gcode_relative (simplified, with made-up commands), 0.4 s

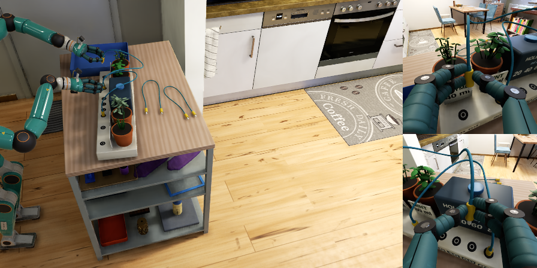R 660 62 200, 88 29 -38, 34 -94 5, 6, tips 0 -11 144, 12 12 146, -12 12 146. L 655 321 187, 89 -33 -32, -36 -93 -4, 6, tips 0 11 144, 12 -12 146, -12 -12 146. Base. Camera 882 -1432 1293, 13 70 -70, 99 -16 2

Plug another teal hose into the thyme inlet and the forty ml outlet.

T1 G91 G1 X-9.2 Y30.7 Z-63.9 A0.7 B-13.3 C4.5 S0.0
T1 M100 (thumb) 0.0 -0.5 0.7
T1 M100 (index) 0.0 -0.1 0.0
T1 M100 (middle) 0.0 -0.1 -0.1
T2 G91 G1 X-5.6 Y12.5 Z-53.5 A-1.3 B-10.0 C-3.9 S0.0
T2 M100 (thumb) 0.0 -0.6 -0.7
T2 M100 (middle) 0.0 -0.1 -0.8
